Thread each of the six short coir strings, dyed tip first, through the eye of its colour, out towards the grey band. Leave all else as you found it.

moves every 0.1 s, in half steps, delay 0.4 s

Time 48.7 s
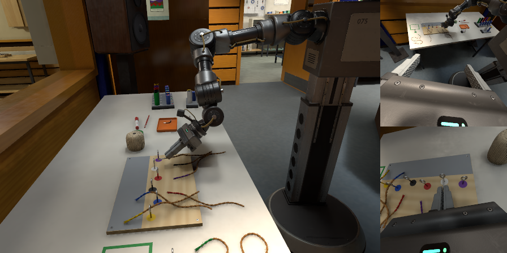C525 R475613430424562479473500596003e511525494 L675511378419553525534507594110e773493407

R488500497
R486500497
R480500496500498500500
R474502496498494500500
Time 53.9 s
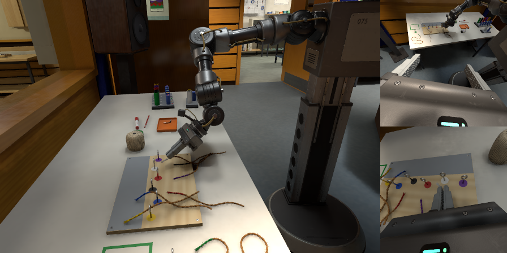C525 R479613431425562477471500596003e511525494 L675511378419553525534507594110e773493407

hold
R500500500
hold
R504500506
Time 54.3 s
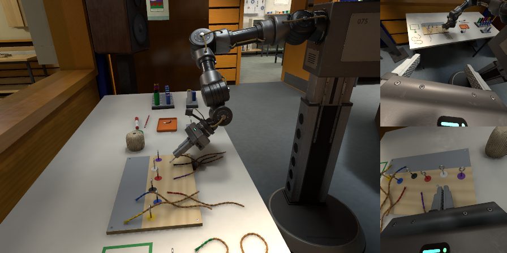C525 R483613432425562478472500596003e511525493 L675511378419553525534507594110e773493407

R505504516500496500500
R510508529500490498500
R515512543500484498500
R515514545500484498500
R511520541500486498500
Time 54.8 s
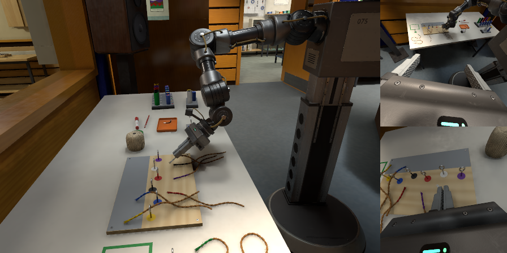C525 R483613432425562478472500596003e511524493 L675511378419553525534507594110e773493407

R508524527
R503528516500494500500
R502522506500496500523
R500512504
